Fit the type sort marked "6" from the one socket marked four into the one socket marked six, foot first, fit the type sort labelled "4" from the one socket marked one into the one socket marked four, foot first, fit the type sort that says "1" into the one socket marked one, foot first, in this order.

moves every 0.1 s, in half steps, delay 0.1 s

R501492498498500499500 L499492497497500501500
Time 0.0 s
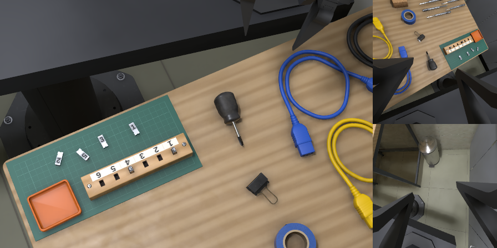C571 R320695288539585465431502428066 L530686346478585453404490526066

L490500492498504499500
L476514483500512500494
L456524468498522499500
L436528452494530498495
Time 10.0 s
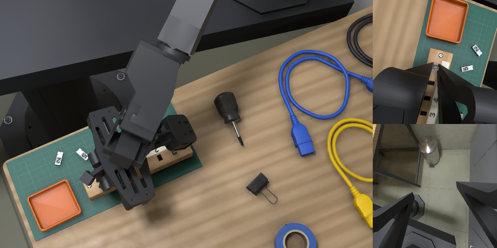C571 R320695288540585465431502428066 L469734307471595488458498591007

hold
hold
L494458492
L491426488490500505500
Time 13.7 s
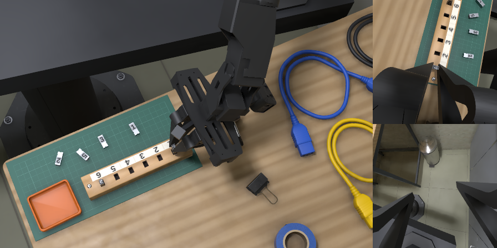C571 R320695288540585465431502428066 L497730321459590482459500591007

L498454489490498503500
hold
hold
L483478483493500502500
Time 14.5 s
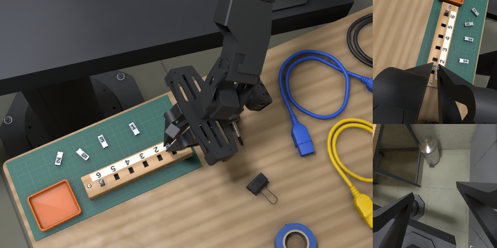C571 R320695288540585465431502428066 L494727320459590482458500591007

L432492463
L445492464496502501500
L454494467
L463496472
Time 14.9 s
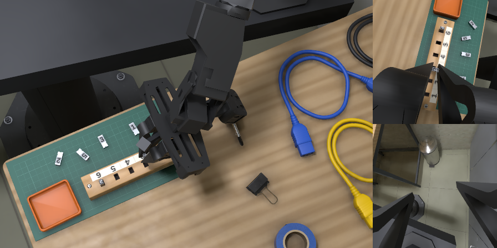C571 R320695288540585465431502428066 L484728315460590482459500591007

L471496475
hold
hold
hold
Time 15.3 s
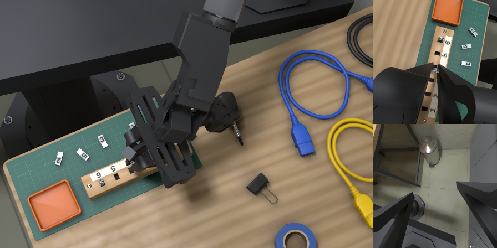C571 R320695288540585465431502428066 L480729313460590483460500592007

hold
hold
L489490490495500502500
L485492488494500504500
hold
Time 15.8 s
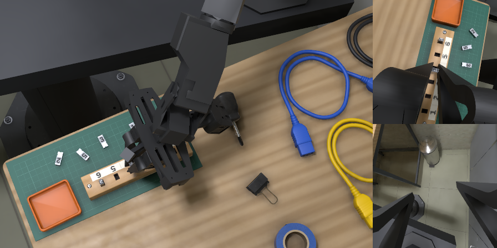C571 R320695288540585465431502428066 L480729313460590483460500592007

hold
L491488490
L493488491
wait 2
L496488492
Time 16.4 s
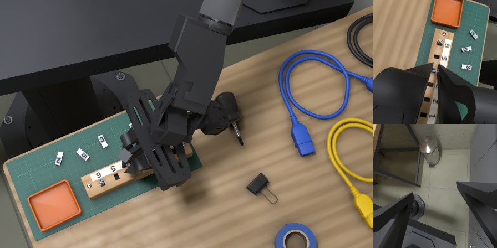C571 R320695288540585465431502428066 L479730312459590482460500592007

L498488495496502501500
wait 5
L497486490494500500500
L498484489
L498486493
L497486497497502501500
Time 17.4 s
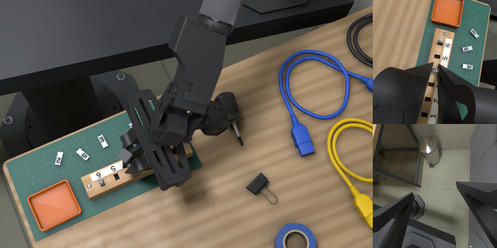C571 R320695288540585465431502428066 L479730312460590482460501592007

hold
L496486499
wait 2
L497494497499500502500
L497502497500500500500
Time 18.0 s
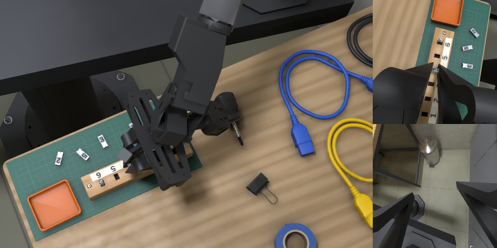C571 R320695288540585465431502428066 L479730312460590482461501592007

L499508497502500501500
L499510497503500499500
L499506497
hold
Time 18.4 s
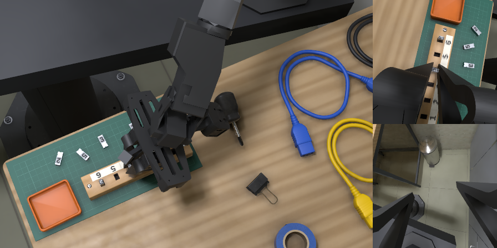C571 R320695288540585465431502428066 L479732313461591484461500592007

L499498496
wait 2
L499500496
L499504496497498503500
L499506496
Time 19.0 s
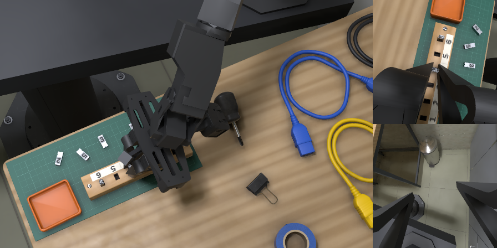C571 R320695288540585465431502428066 L479733313461591484461499592007

L501506498
L501504498
hold
L501502498497500501500
